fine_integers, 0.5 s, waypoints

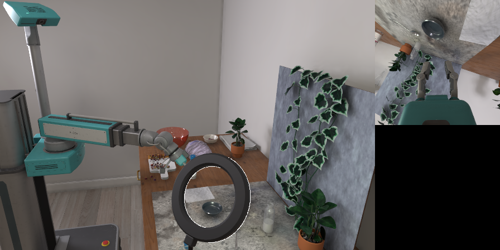R 668 -331 162, 61 -32 -73, 3 92 -38, 29. Camera 440 -1418 794, 17 92 -34, 98 -18 0
66846,-33132,16245,-1251,24403,-4986,2868

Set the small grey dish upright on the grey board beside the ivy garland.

66803,-33101,5078,-1252,24401,-4985,2866
